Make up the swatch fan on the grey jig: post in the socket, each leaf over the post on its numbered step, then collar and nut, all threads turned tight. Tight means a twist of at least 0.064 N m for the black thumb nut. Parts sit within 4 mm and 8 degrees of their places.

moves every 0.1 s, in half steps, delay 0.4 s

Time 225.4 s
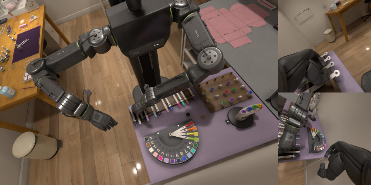C559 R435649299500600500591500458010t515523591i515556591m505537562r492534555l482532550e359610357 L458699334494598517594500534000t514470591i516452592m505464562r492466555l482467550e548623348

L501488502t501498499i500502499m500500498r500499498l501500499
L501482502
L501482502
hold
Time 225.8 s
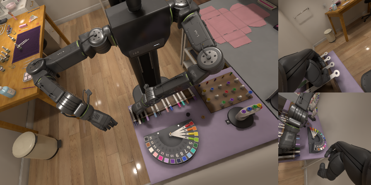C559 R435649299500600500591500458010t515523591i515556591m505537562r492534555l482532550e359610357 L458699334494598517594500534000t514471590i515453592m505464561r492466554l482467549e548623348

hold
hold
hold
L501486504
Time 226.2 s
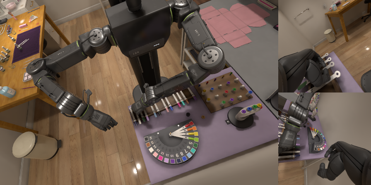C559 R435649299500600500591500458010t515523591i515556591m505537562r492534555l482532550e359610357 L458697334494598517594500534000t515471590i515453592m505464559r492466552l482467548e548622348

L501472502
L509448496500498500500
L521432483500492500500
L551438455500478498500e541450509
L580458430500466498500
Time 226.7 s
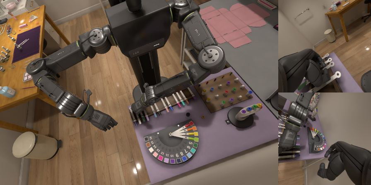C559 R435649299500600500591500458010t515523591i515556591m505537562r492534555l482532550e359610357 L458695334494598517594500534000t515471590i515453592m505464559r492466552l482467548e549621348

L602480409500456498500
L613492399500452498500
L616498396500450498500e555494527
L616498396499450498500e542492521
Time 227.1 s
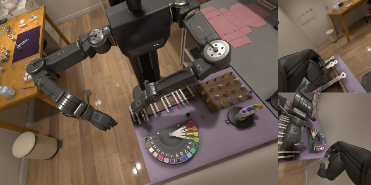C559 R435649299500600500591500458010t515523591i515556591m505537562r492534555l482532550e359610357 L463685329493598516591500541000t515471590i515453592m505464559r492466552l482467548e556613349

L613498397499450498500e534492519
L610500400499452498500e525498515
L597500413499458498500
L580504430499464498500
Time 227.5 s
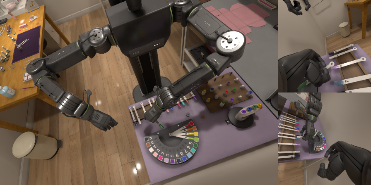C559 R435649299500600500591500458010t515523591i515556591m505537562r492534555l482532550e359610357 L482684311489598515576498565000t515471590i515453592m505464559r492466552l482467548e566612354

L553512456499476498500
L529520476
L510516492
L502508500500498500500
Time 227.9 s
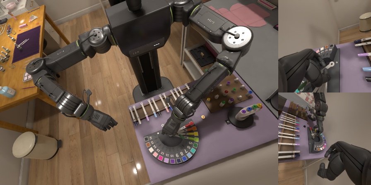C559 R435649299500600500591500458010t515523591i515556591m505537562r492534555l482532550e359610357 L499684296487598512557498582000t515471590i515453592m505464559r492466552l482467548e570611356

hold
hold
L501500502
hold
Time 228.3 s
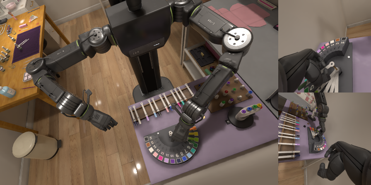C559 R435649299500600500591500458010t515523591i515556591m505537562r492534555l482532550e358610357 L506686290487599510548498588000t515471590i515453592m505464559r492466552l482467548e570613357

hold
L501500502498502500500
hold
L501504502
L500506502
L500506502
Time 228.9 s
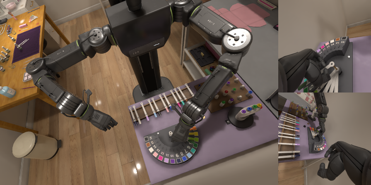C559 R435649299500600500591500458010t515523591i515556591m505537562r492534555l482532550e359610357 L506687289486599510547497588000t515471590i515453592m505464559r492466552l482467548e570614356

L501506502
hold
hold
hold
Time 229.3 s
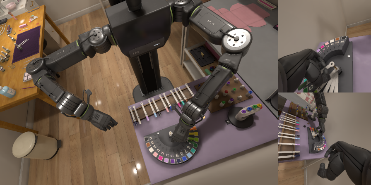C559 R435649299500600500591500458010t515523591i515556591m505537562r492534555l482532550e359610357 L506688289487599510548498588000t515471590i515453592m505464559r492466552l482467548e570614356

L499504504
L499512504
L499522504
L501528502
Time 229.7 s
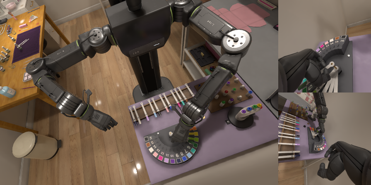C559 R435649299500600500591500458010t515523591i515556591m505537562r492534555l482532550e359610357 L506689289487599510548498588000t515471590i515453592m505464559r492466552l482467548e569615356

L501528502
L501522502
L501514502
L501510504500500502500
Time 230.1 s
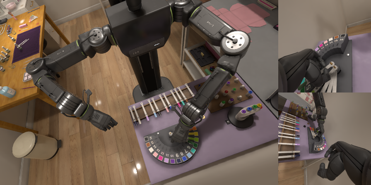C559 R435649299500600500591500458010t515523591i515556591m505537562r492534555l482532550e359610357 L506691290487599510548498588000t515471590i515453592m505464559r492466552l482467548e569616356

L501506502
L501504502
L501502502
hold
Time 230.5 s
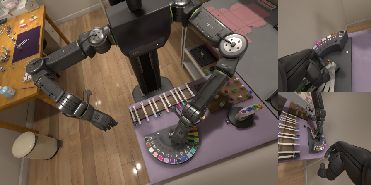C559 R435649299500600500591500458010t515523591i515556591m505537562r492534555l482532550e359610357 L506695289487599510548498588000t515471590i515453592m505464559r492466552l482467548e568619356

hold
hold
Lt500499500i500501500
Lt499500500i500501500
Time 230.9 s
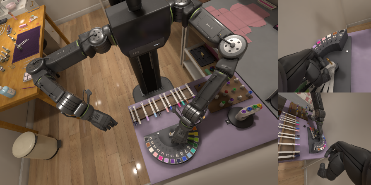C559 R435649299500600500591500458010t515523591i515556591m505537562r492534555l482532550e359610357 L506696290486599510548498588000t515471590i515453592m505464559r492466552l482467548e568620356

Lt500501500i500499500
Lt500502500i500498500
Lt500503500i499496500
Li499495500m500500502r500500501l500500501
Lt500501500r500500502
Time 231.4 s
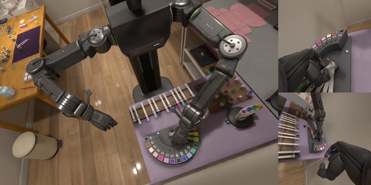C559 R435649299500600500591500458010t515523591i515556591m505537562r492534555l482532550e359610357 L506696290486599510548498588000t514472591i515453592m505464559r492466552l482467548e568620356

Ll500500502
L501494502m500500502r500500502
L501484502e500488498
L501462502e503474497
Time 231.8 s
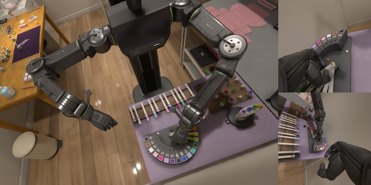C559 R435649299500600500591500458010t515523591i515556591m505537562r492534555l482532550e359610357 L506696290486599510548498588005t514474590i515449592m505464560r492466553l482467548e568620356

L501438504e510462501
L503432528500508502500e528460513
L511448569500520502500e550466531
L517472610500534500500
L523492636502542500500
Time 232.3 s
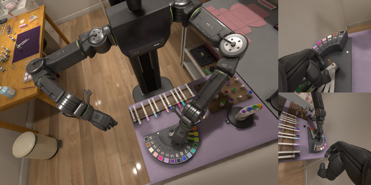C559 R435649299500600500591500458010t515523591i515556591m505537562r492534555l482532550e359610357 L506694289486599509548498588006t514474590i515447592m505464562r492466555l482467550e568618356

L524504647502546500500
L525508651501548502500e569500569
L523510652501548502500
L523510652502548500500
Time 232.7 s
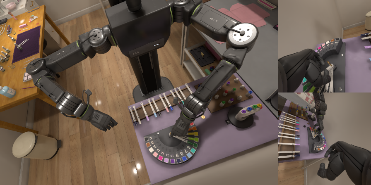C559 R435649299500600500591500458010t515523591i515556591m505537562r492534555l482532550e359610357 L508684302487599511559499581006t514474590i515447592m505464562r492466555l482467550e579611364

L523510651502546500500
L522510646502546500500e546508572
L519522627502540500500e531512556
L515542595502530500500e520518536
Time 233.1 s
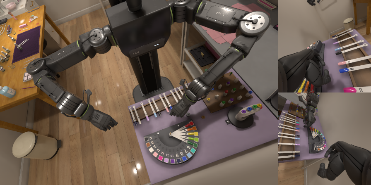C559 R435649299500600500591500458010t515523591i515556591m505537562r492534555l482532550e359610357 L512685327490599513579500561006t514474590i515447592m505464562r492466555l482467550e591611376

L508552558502518500500
L503548530
L501532511
hold
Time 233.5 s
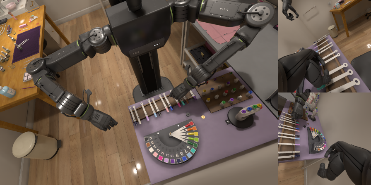C559 R435649299500600500591500458010t515523591i515556591m505537562r492534555l482532550e359610357 L515687349493599515591500542006t514474590i515447592m505464562r492466555l482467550e597612386

hold
hold
hold
L501506502500502500500
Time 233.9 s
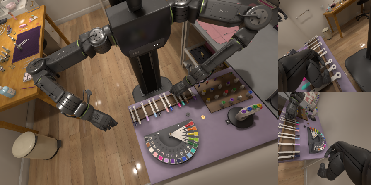C559 R435649299500600500591500458010t515523591i515556591m505537562r492534555l482532550e359610357 L516695356494599516594500534006t514474590i515447592m505464562r492466555l482467550e597616387

L502512500
L502516500
L502514500
L501510502
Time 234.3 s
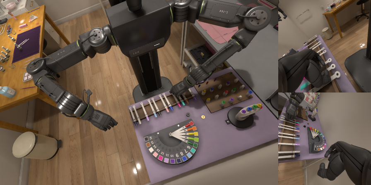C559 R435649299500600500591500458010t515523591i515556591m505537562r492534555l482532550e359610357 L516696356495598516594500534006t514474590i515447592m505464562r492466555l482467550e597617387

hold
hold
L500500502t500497500i500503500
Lt500495500i500505500
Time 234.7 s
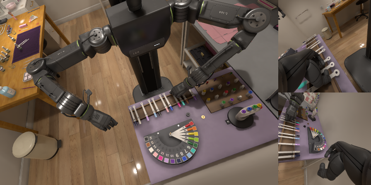C559 R435649299500600500591500458010t515523591i515556591m505537562r492534555l482532550e359610357 L517699356495598517594499533006t514474590i515447592m505464562r492466555l482467550e597618387

hold
Lt500497500i500505500
Lt500498500i500505500
Lt500501499i500502499
L501500502t500500498m500500498r500500499l500500499
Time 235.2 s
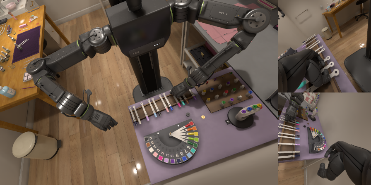C559 R435649299500600500591500458010t515523591i515556591m505537562r492534555l482532550e359610357 L517699356495598517594500534001t514471590i515451592m505464562r492466555l482467550e596618387

L501496502t501497498i501503498r500500498l500500498
L501488502m500500498
L500482502m500499498r500500498l500500498
L500482502t500497499i500502499
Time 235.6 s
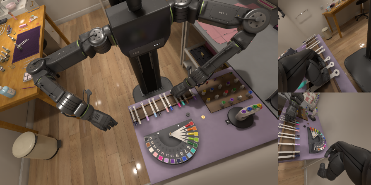C559 R435649299500600500591500458010t515523591i515556591m505537562r492534555l482532550e359610357 L516699356495598517594499534000t514471591i515453592m505464562r492466555l482467550e597618386

L500488502m500500499
hold
hold
hold
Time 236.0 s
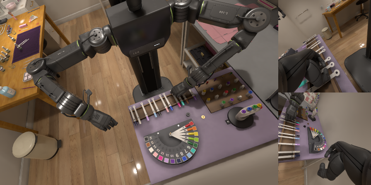C559 R435649299500600500591500458010t515523591i515556591m505537562r492534555l482532550e359610357 L517698356495598517594500534000t515471590i516453592m505464560r492466553l482467548e597618387

L500490502
L500478502
L499456498
L497440487500496500500e505466503
L491440454500488500500e492466482
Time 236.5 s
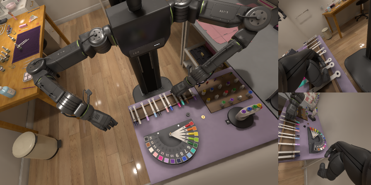C559 R435649299500600500591500458010t515523591i515556591m505537562r492534555l482532550e359610357 L517696356495598517594499534000t514471590i515453592m505463559r492466552l482467547e597617387

L486452418500478500500e479472460
L479472387500472500500e464482439
L477488372500468498500
L475496364499466498500
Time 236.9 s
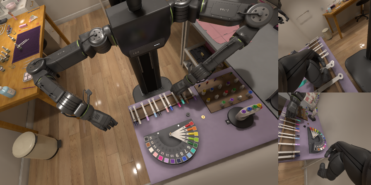C559 R435649299500600500591500458010t515523591i515556591m505537562r492534555l482532550e359610357 L516690355495598516594499534000t514471590i515453592m505463559r492466552l482467547e598614388

L476498362499464498500
L476498362496464499500
L475498364496464499500e433502431
L476500368496464499500
